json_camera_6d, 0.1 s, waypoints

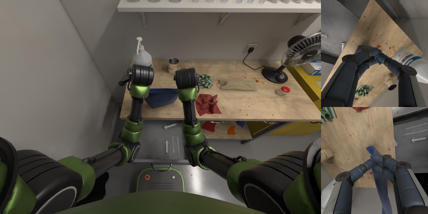R 114 -100 706, 3 34 94, -14 93 -33, 0, tips 0 -9 144, 12 5 144, -12 4 145. L -134 -107 685, -13 32 94, -49 -84 22, 0, tips 0 14 144, 12 1 145, -12 1 146. Base. Head 0 58. Camera 1697, 0 -53 -85
{"right": {"position": [0.114, -0.100, 0.706], "rotation": [0.990, 0.124, -0.074, -0.142, 0.933, -0.332], "gripper": 0.000, "thumb": [0.000, -0.009, 0.144], "index": [0.012, 0.005, 0.144], "middle": [-0.012, 0.004, 0.145]}, "left": {"position": [-0.134, -0.107, 0.685], "rotation": [-0.863, 0.429, -0.266, -0.488, -0.844, 0.222], "gripper": 0.000, "thumb": [0.000, 0.014, 0.144], "index": [0.012, 0.001, 0.145], "middle": [-0.012, 0.001, 0.146]}, "base": [0.000, 0.000, 0.000], "head": [0.001, 1.013]}

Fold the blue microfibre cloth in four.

{"right": {"position": [0.132, -0.112, 0.658], "rotation": [0.984, 0.150, -0.097, -0.171, 0.949, -0.265], "gripper": 0.000, "thumb": [0.000, 0.019, 0.126], "index": [0.012, -0.015, 0.133], "middle": [-0.012, -0.019, 0.132]}, "left": {"position": [-0.127, -0.113, 0.647], "rotation": [-0.853, 0.444, -0.276, -0.490, -0.862, 0.129], "gripper": 0.000, "thumb": [0.000, -0.015, 0.127], "index": [0.012, 0.021, 0.131], "middle": [-0.012, 0.024, 0.131]}, "base": [0.000, 0.000, 0.000], "head": [-0.007, 1.011]}
